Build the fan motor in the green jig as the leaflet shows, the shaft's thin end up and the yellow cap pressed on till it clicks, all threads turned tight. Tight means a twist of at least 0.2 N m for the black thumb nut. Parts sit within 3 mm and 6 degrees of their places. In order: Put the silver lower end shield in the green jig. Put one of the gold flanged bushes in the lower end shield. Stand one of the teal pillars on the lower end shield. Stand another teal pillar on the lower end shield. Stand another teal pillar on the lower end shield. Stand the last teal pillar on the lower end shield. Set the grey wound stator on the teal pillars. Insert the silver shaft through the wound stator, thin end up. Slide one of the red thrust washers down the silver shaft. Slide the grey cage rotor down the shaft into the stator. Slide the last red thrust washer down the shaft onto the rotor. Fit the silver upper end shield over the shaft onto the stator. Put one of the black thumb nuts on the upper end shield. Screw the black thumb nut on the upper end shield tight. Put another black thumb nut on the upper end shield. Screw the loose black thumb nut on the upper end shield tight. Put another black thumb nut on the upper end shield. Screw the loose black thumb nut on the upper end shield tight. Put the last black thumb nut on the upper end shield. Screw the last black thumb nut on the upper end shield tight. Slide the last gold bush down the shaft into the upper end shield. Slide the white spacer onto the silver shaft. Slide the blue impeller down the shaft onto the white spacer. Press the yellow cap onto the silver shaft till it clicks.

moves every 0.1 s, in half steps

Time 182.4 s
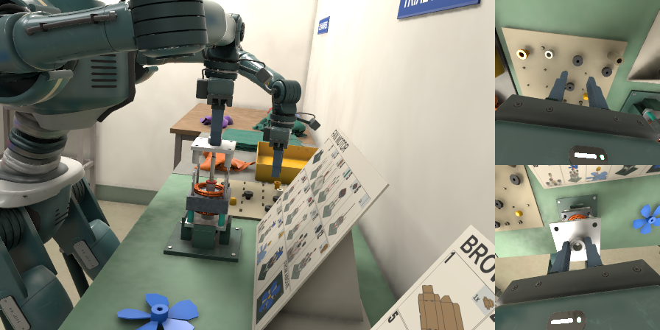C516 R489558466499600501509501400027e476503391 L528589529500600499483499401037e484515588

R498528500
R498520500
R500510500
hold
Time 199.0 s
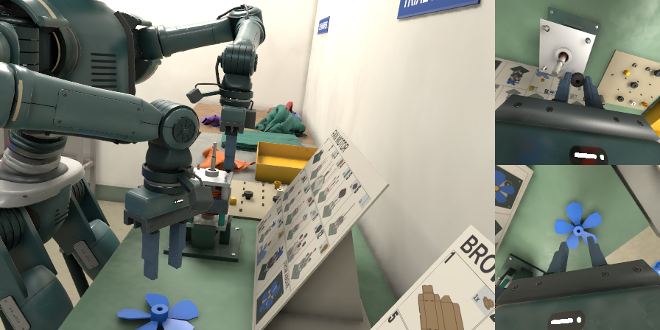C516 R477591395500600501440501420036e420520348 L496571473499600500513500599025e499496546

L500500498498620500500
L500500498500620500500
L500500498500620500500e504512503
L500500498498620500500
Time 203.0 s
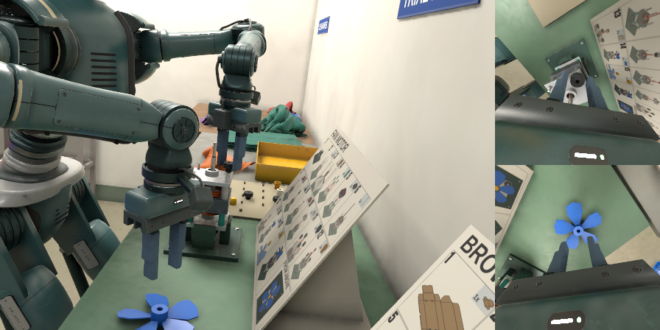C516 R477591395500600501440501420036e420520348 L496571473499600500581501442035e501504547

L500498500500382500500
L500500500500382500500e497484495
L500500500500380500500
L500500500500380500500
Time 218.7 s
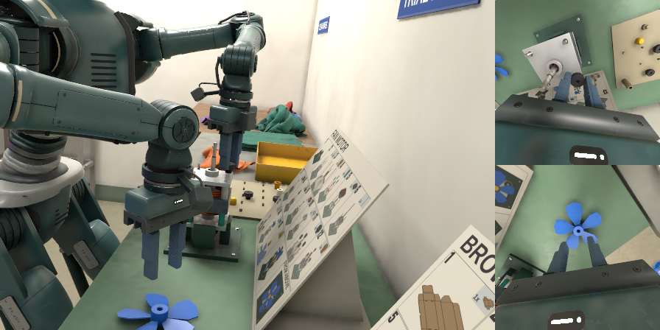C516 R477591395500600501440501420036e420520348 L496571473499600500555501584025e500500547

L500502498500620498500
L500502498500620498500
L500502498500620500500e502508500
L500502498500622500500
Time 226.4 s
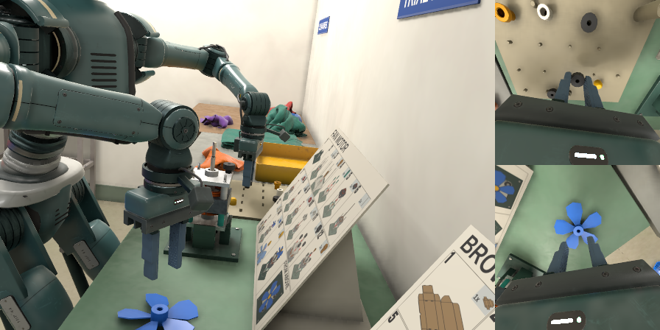C516 R477591395500600501440501420036e420520348 L509596533500600500485500401025e475522597

L464410470500430502500e502466502
L461412455500424500500
L459418441500424500500
L457424432500422502500
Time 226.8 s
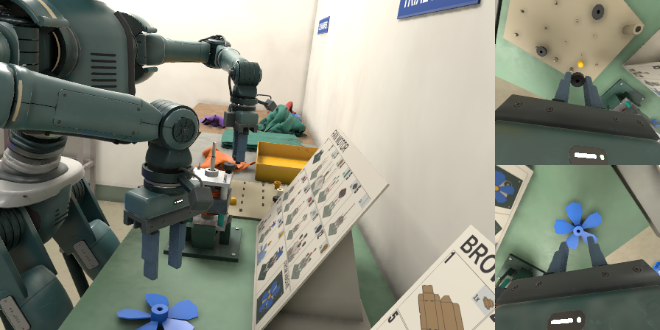C516 R477591395500600501440501420036e420520348 L500578523500600500539500408025e477516595

L458432426500422502500
L459436420500422502500e549460439
Re502498498 L460442414500422502500e552460430
L460446410500422500500e550458417
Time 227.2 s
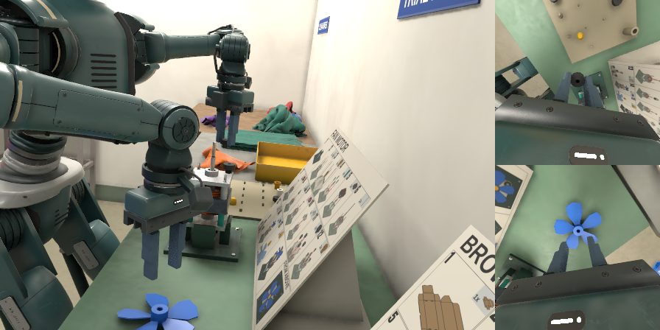C516 R477591395500600501440501420036e420520348 L493566508499600500578501438025e487508583

L462452409498422500500e545458412
L463458407498422500500e538456405
L463462403498422502500e531456398
L464468399500422502500e524458392
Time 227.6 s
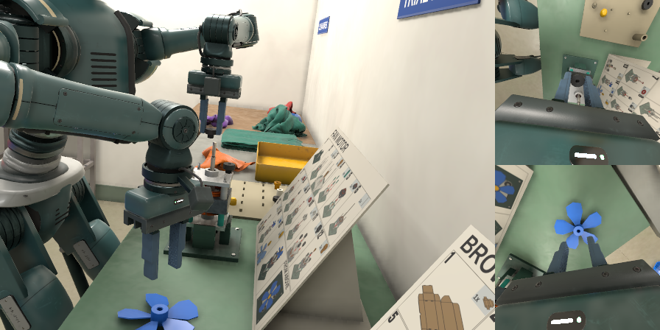C516 R477591395500600501440501420036e420519348 L483556485499600500600501497025e496499562

L468474397500422500500e514460391
L472484398500424500500e506464391
L482496404498428500500
L492510416498436500500
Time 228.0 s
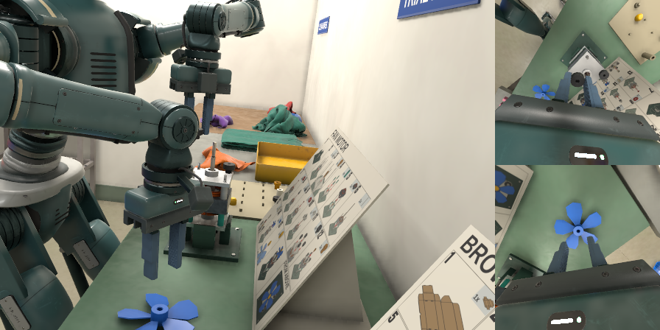C516 R477591395500600501440501420036e420519348 L478553464499600500588501548025e498491539

L502524439498450500500
L510532465500464500500
L509532485500480500500
L505528497
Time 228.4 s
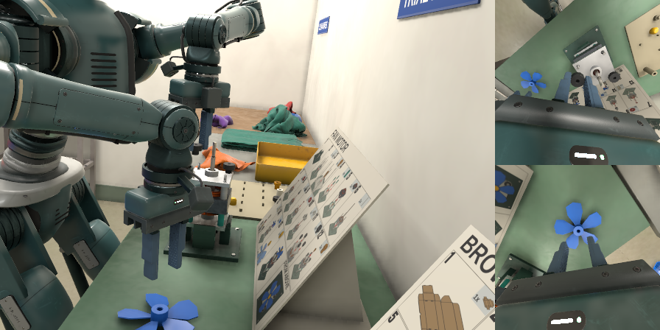C516 R477591395500600501440501420036e420520348 L480560457499600500574501567025e498493530

L500516500
hold
hold
hold
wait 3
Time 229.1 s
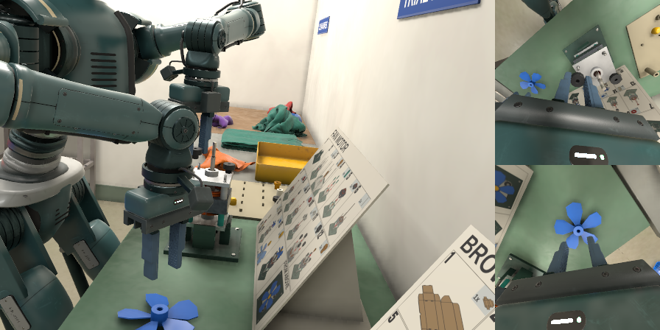C516 R477591395500600501440501420036e420520348 L480561457499600500575501567025e498494530

L500516502
L500530502
L500532502500498500500
L500526500
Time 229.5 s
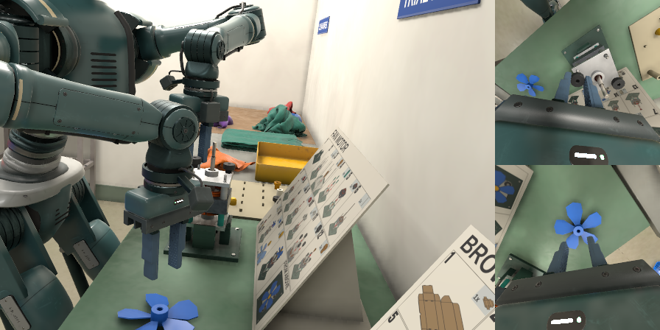C516 R477591395500600501440501420036e420520348 L479566458499600500574501567025e499496529

L500522500
L500516500
L500510500
hold
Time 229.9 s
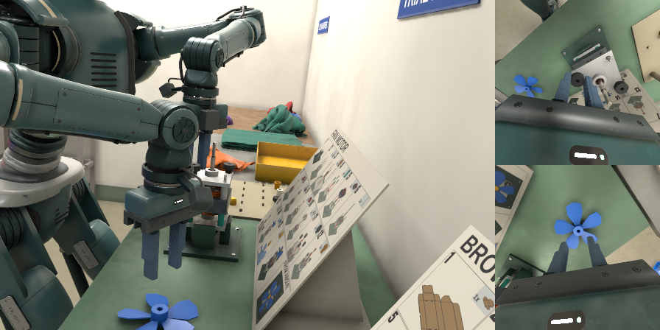C516 R477591395500600501440501420036e420520348 L479569458499600500574501567025e499498529

hold
hold
L500504500
L500506500500508500500
L500506500500550500500
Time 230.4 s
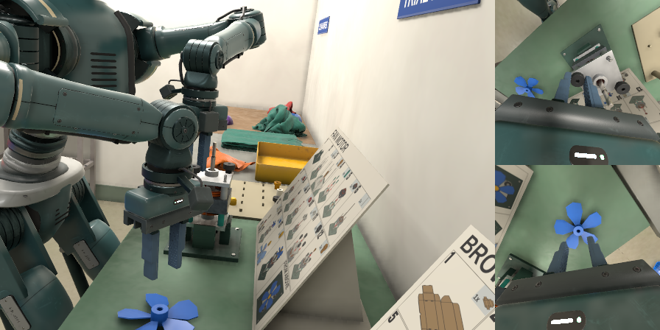C516 R477591395500600501440501420036e420520348 L479570458499600500575501566025e499498529

L502502500500594500500
L502502500500616500500
L502502500500620500500
L502502500500620500500
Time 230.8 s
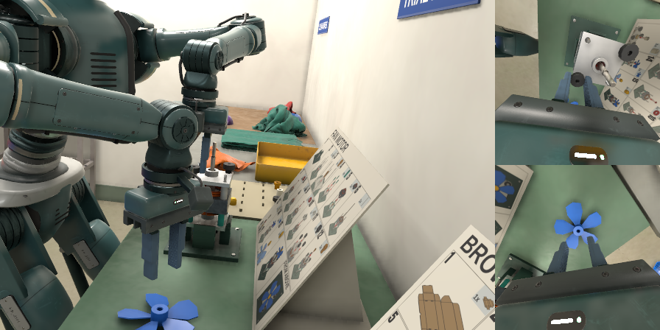C516 R477591395500600501440501420036e420520348 L479570458499600500600501495025e500502529

L502502500500620500500e502510500
L502502500500620500500
L502502500500620500500
L502502500500622500500
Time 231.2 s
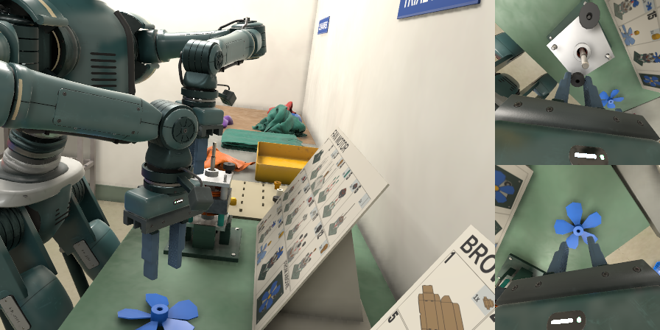C516 R477591395500600501440501420036e420520348 L479570458499600501551501414025e501505529

L502502500500622500500
L502502500500622500500
L502502500500620500500
L502502500500620500500
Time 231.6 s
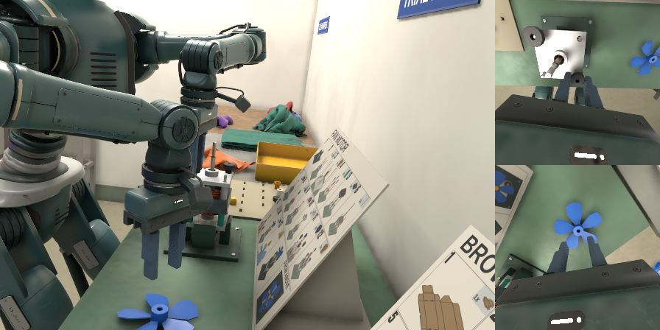C516 R477591395500600501440501420036e420520348 L479570458499600501465500406025e501508529

L502502500500620500500
L502502500500620500500
L502502500500620500500e500504500
L502502500500622500500
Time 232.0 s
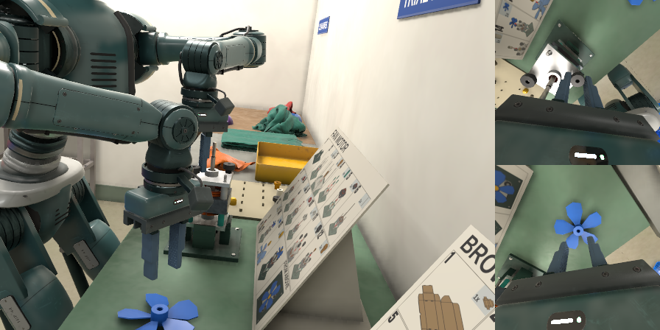C516 R477591395500600501440501420036e420520348 L479570458500600500405500468025e502510530

L502502500500612500500
L502502500500572500500
hold
hold
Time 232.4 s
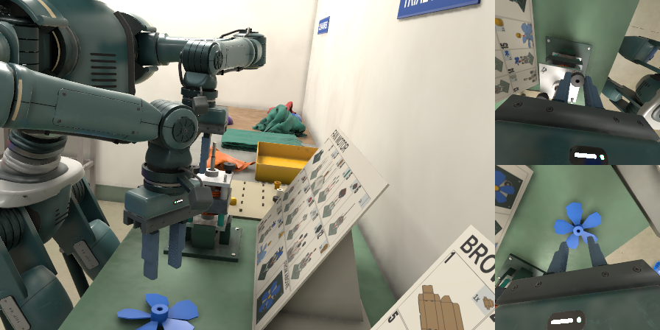C516 R477591395500600501440501420036e420520348 L479570458499600500401499511025e502511530

L502502500500500500500
hold
L502502500500500500510
hold
L502500498500492500500
L500498498500452500500
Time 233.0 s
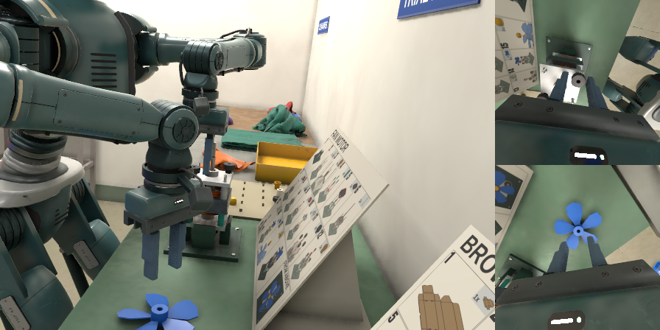C516 R477591395500600501440501420036e420520348 L480571458499600500400499509035e502511530

L498498500500408500500
L500500500500388500500
L500500500500384500500e498488498
L500500500500382500500
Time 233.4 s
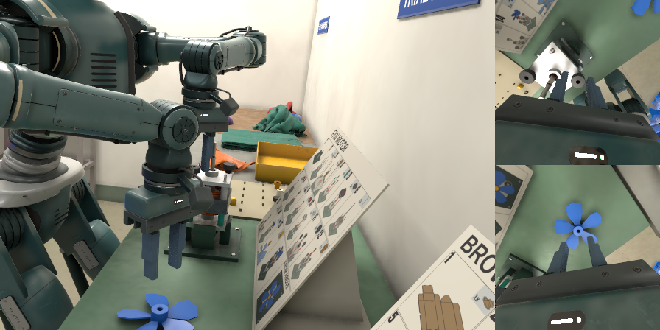C516 R477591395500600501440501420036e420520348 L480570458500600500421500439035e502509530

L500500500500382500500
L500500500500382500500
L500500500500382500500
L500500500498382500500e498484502
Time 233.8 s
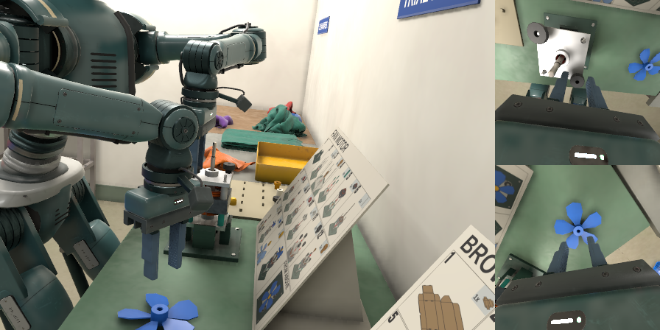C516 R477591395500600501440501420036e420520348 L480570458500600501485501401035e501507529

L500500500498384500500
L500500500500384500500
L498500500500382500500
L500500500500382500500
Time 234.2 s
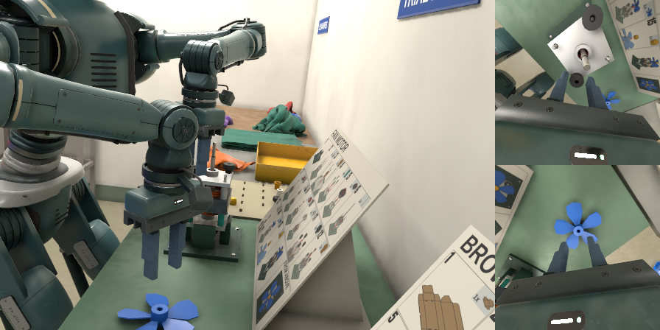C516 R477591395500600501440501420036e420520348 L480570458500600501572501431035e501504529

L500500500500382500500e496482497
L500500500500382500500
L498500500498384500500
L500500500498382500500
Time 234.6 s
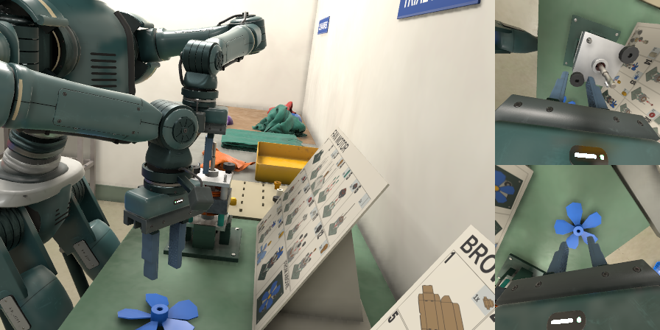C516 R477591395500600501440501420036e420520348 L479570458499600500600501500035e500501529

L500500500500382500500
L500500500500384502500e494480497
L500500500500384500500
L500500500500382500500
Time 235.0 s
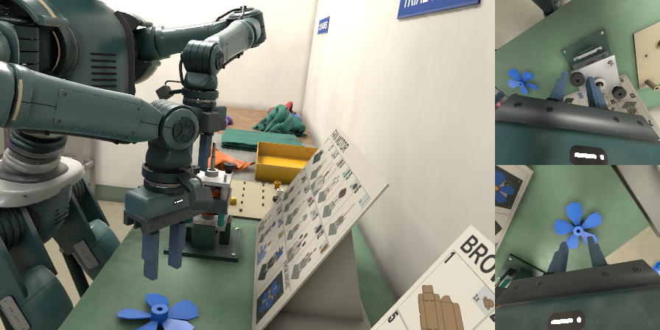C516 R477591395500600501440501420036e420520348 L480571458499600500557500582035e499497529

L500500500500382500500
L500500500500382500500
L500498500500382500500e490472496
L500498500498382500500
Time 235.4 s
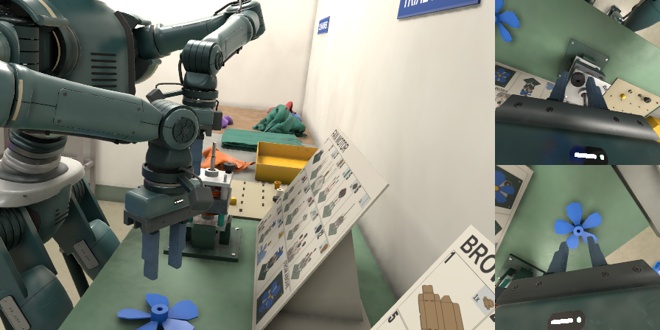C516 R477591395500600501440501420036e420520348 L480570458500600500485500599035e498493528

L500500500500392500465
L500500500500432502500
L500500500500474500500
hold
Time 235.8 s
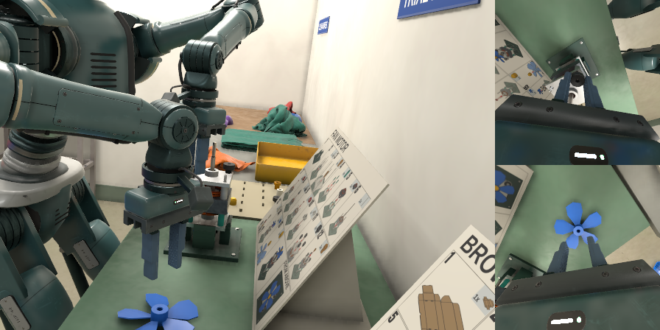C516 R477591395500600501440501420036e420520348 L479570458499600500430500571025e496489527

L500500498500508500500
L500500498500548500500
L500500498500592500500
L500500498500614500500
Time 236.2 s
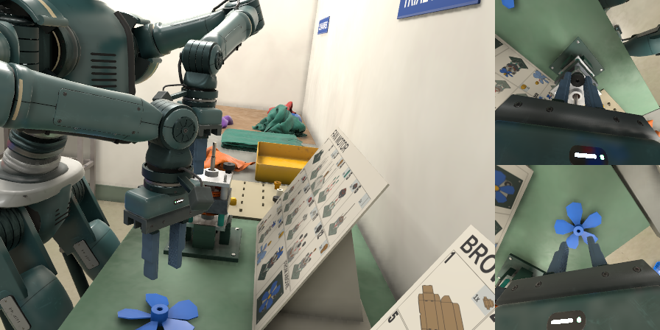C516 R477591395500600501440501420036e420520348 L479570458499600500457500590025e497492527

L500500500500618500500
L500500500500618500500
L500500500500618500500
L500500500500620500500
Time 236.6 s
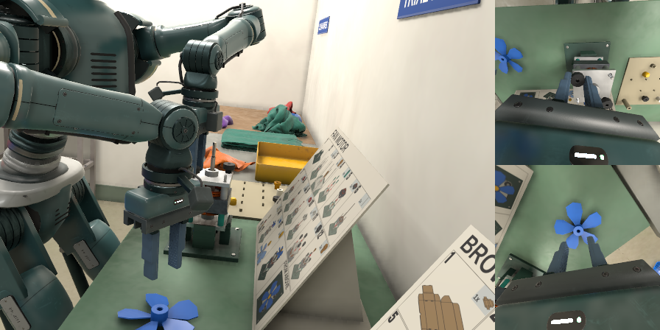C516 R477591395500600501440501420036e420520348 L479570458499600500540500591025e499497528

L500500500500620500500
L500500500500618500500e502512498
L502500500500618500500
L502500500500618498500
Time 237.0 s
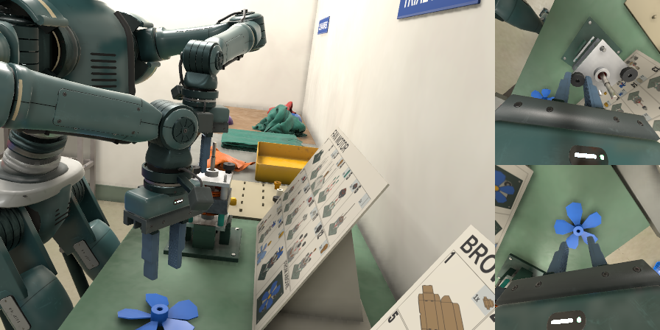C516 R477591395500600501440501420036e420520348 L479570458499600500596501528025e500500529

L502500500500618498500
L502500500500618500500
L502500502500618500500
L502500500500618498500
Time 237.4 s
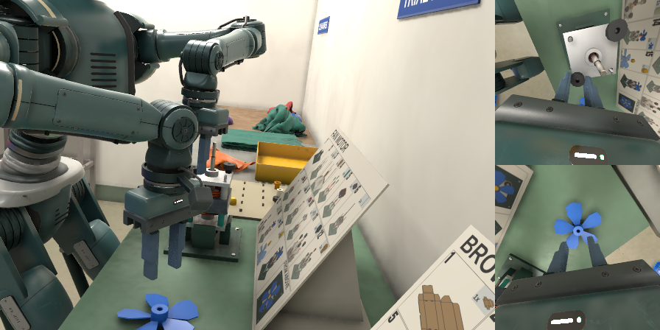C516 R477591395500600501440501420036e420520348 L479570458499600500583501445025e501504529

L502500500500618498500
L502500500500618498500
L504500501500618500500
L504500501500618500500
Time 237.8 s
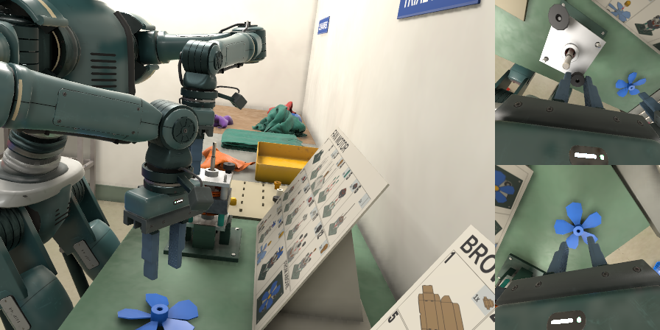C516 R477591395500600501440501420036e420520348 L479570458499600501523501403025e501507529

L504500501500618498500e500502500
L502502500500618498500
L502502500500618498500
L502502500500618500500
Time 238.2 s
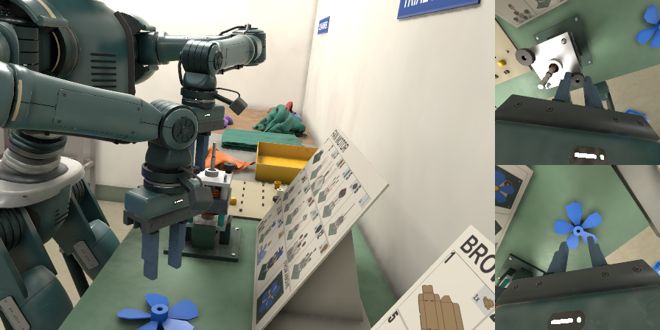C516 R477591395500600501440501420036e420520348 L479570458500600500432500427025e502509530

L502500500500618500500
L502502500500618500500
L502502500500612500500
L502502498500570500500
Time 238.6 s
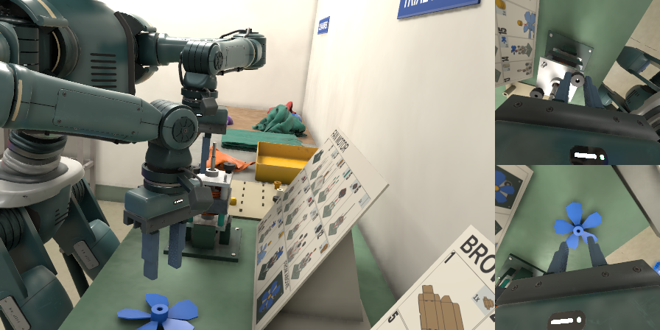C516 R477591395500600501440501420036e420520348 L479571458499600500400499502025e502511530

L502500498500526500500
hold
hold
L500500500500500500500
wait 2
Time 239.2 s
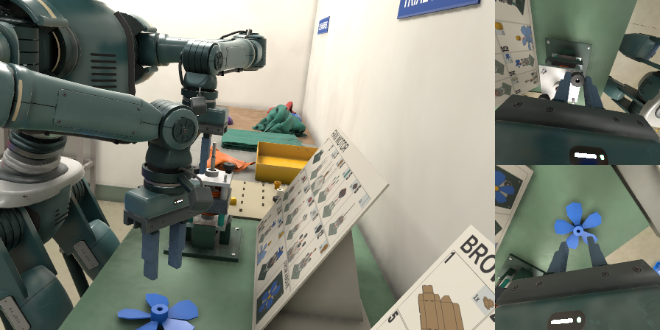C516 R477591395500600501440501420036e420520348 L479571458499600500401499514025e502511530

hold
L500500500500500500510
hold
hold
hold
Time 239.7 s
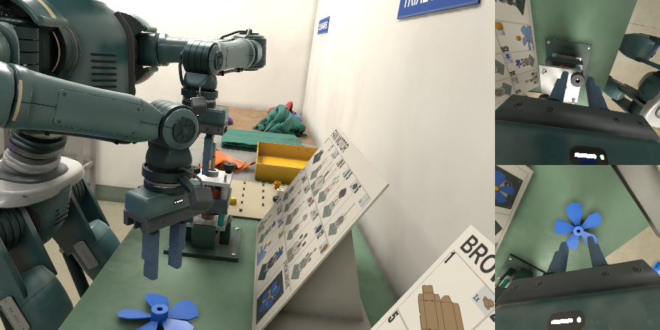C516 R477591395500600501440501420036e420520348 L479571458499600500401499514035e502511530

L500500498500496500500
L500500498500460500500
L500500500500416500500
L500500502500388500500
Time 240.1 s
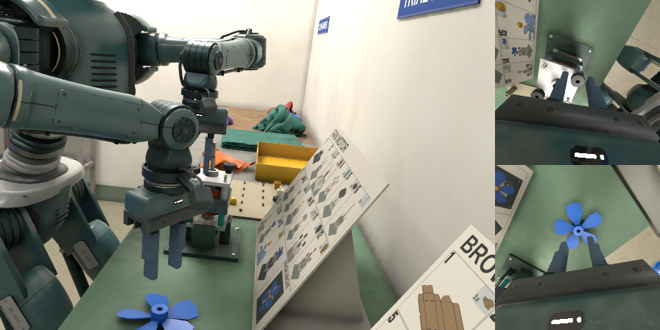C516 R477591395500600501440501420036e420520348 L479571458500600500401500485035e502511530

L500500500500382500500
L500500500500382500500
L500502500500382500500
L500500500500382500500e498484500
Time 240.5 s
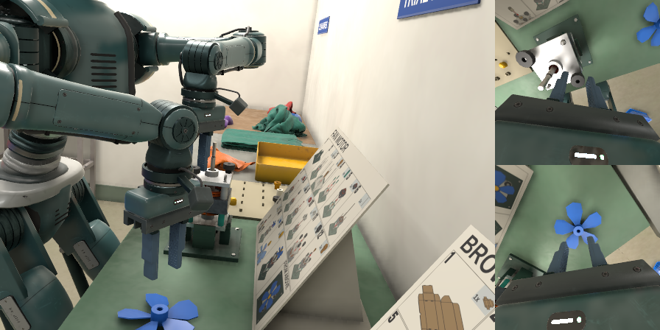C516 R477591395500600501440501420036e420520348 L479571458500600501447500415035e502510530

L500500500498382500500
L500500500500382500500
L500500500500380500500
L500500500500380500500
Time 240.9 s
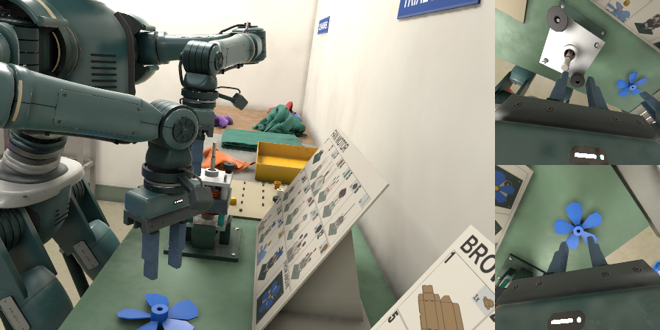C516 R477591395500600501440501420036e420520348 L479571458499600501521501402035e501507529

L500500500500382500500
L500500500500384500500
L500500500498382500500
L498500500498382500500e496484497
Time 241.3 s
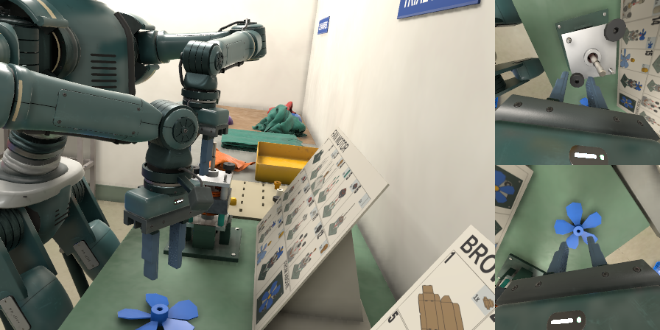C516 R477591395500600501440501420036e420520348 L480571458499600501588501452035e501505529

L500500500500382500500
L500500500500382500500
L500500500500382500500
L500498500500382500500e495480495
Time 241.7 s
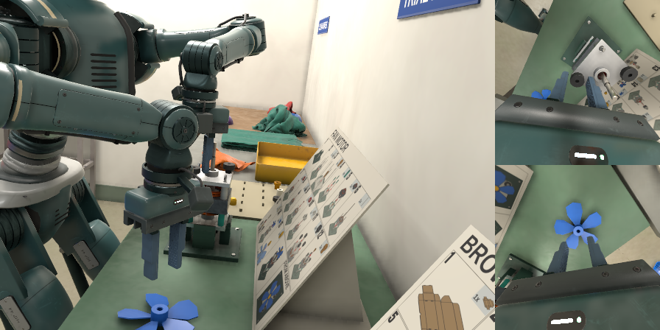C516 R477591395500600501440501420036e420520348 L479571458499600500593501536035e500502529

L500500500500382500500
L500500498498382500500
L500500500498382500500
L500500500500382502500e492476497
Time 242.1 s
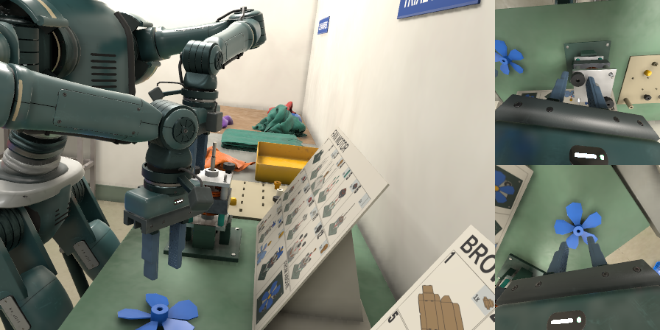C516 R477591395500600501440501420036e420520348 L479571458500600500522500598035e499498529

L500500500500380502500
L500500500500382500500
L500500500500386500465
L500500500500420500500
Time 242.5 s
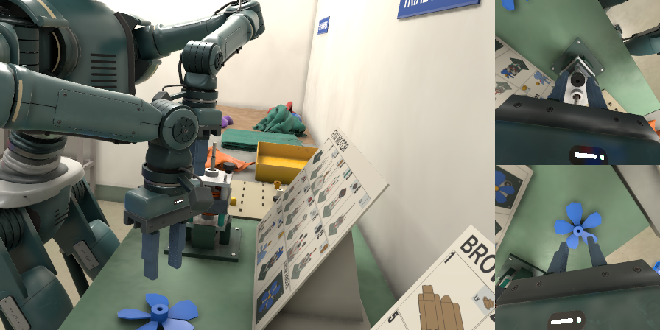C516 R477591395500600501440501420036e420520348 L479571458500600500440500580030e498493528

L500498500500466500500
hold
L500498498500504500500
L500500498500540500500
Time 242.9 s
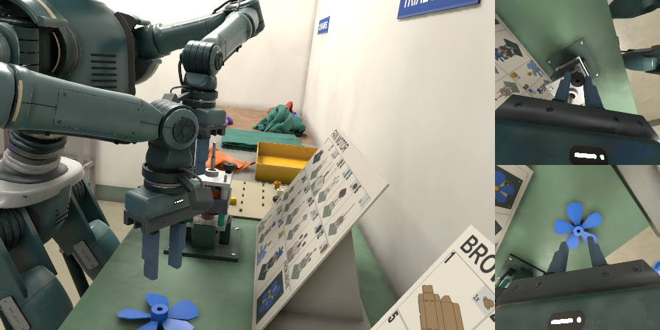C516 R477591395500600501440501420036e420520348 L479571458500600500430500571025e497492527

L500500498500584500500
L500500500500612500500
L500500500500618500500
L500500500500618500500
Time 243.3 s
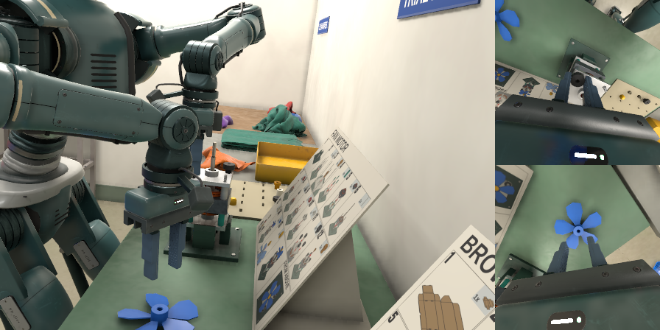C516 R477591395500600501440501420036e420520348 L480571458499600500494500600025e499497528

L500500500500618500500
L500500500500618500500
L500500500500618500500
L500500500500618498500
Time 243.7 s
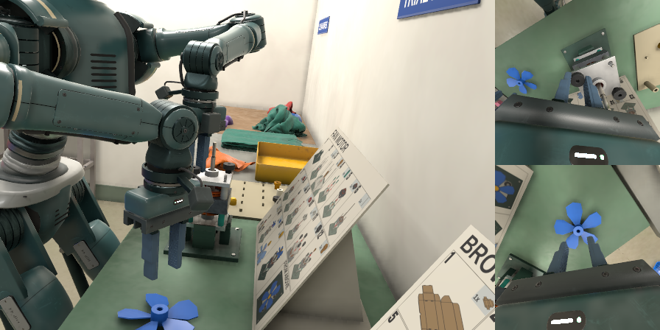C516 R477591395500600501440501420036e420520348 L479571458499600500572501569025e500501529

L500500502500618498500
L500500502500618500500
L500500502502620500500e502508500
L500500502500618498500
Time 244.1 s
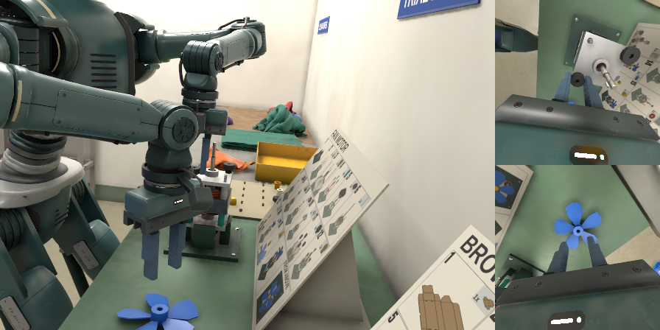C516 R477591395500600501440501420036e420520348 L479571458499600500599501490025e501504529

L502500502500618498500
L502500502500618498500
L502500502500618498500
L502500502500618498500
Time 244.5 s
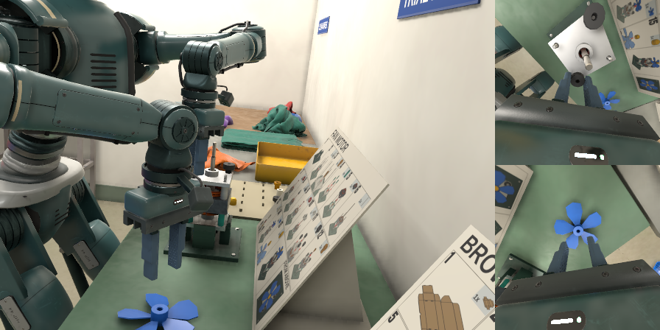C516 R477591395500600501440501420036e420520348 L479571458499600500565501424025e501507530

L502500500500618498500
L502500500500618498500
L502500500500618498500
L502500500500618498500
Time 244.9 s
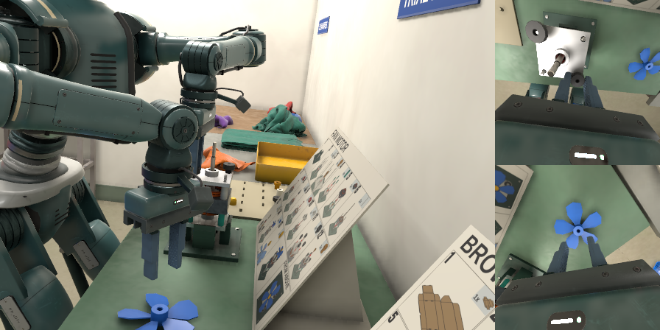C516 R477591395500600501440501420036e420520348 L479571458499600500484500401025e502510530

L502500500500618498500
L502500500500618498500
L502500500500620498500
L502500500500620498500
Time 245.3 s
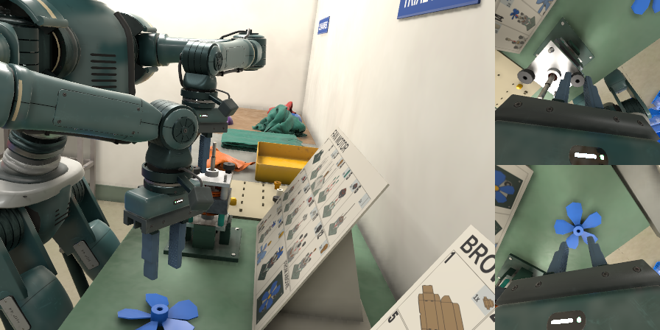C516 R477591395500600501440501420036e420520348 L479571458500600500409499458025e502512530

L502500500500614498500e499498496
L502500498500578498500
L500500498500534498500
hold
